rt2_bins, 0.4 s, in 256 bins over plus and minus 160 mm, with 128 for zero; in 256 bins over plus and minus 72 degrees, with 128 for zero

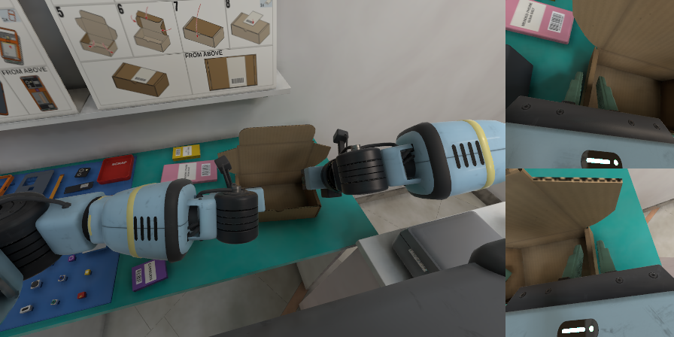R 490 -249 68, 57 -2 -82, -9 -100 -4, 26. L 495 -46 60, 68 -9 -72, -11 -99 2, 25. Base. Head -13 49. Camera 192 -17 503, 64 -15 -75, -22 -97 0

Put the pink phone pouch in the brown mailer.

0 123 119 177 122 143 169 195 139 153 149 134 137 88 196 128 128 128 128 128
